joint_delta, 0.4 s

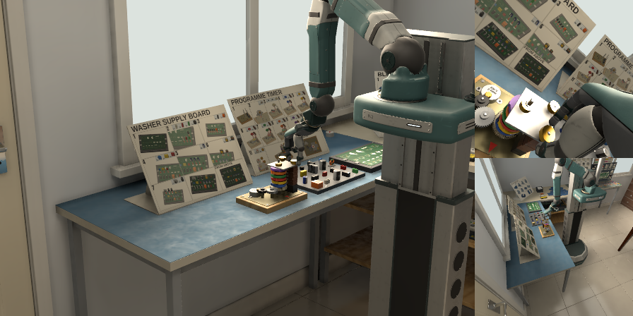R joints 101 54 129 -40 0, -5 -425 917, 0 0 -100, -19 -98 0, 17, tips 15 25 125, 15 70 126, 7 43 74. Torso joints 827. Base. Camera 1664 1004 1625, -67 -68 -31, -71 70 -1

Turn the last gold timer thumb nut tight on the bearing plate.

R500500500500500483t501504500i501489500m500500500 B500500500
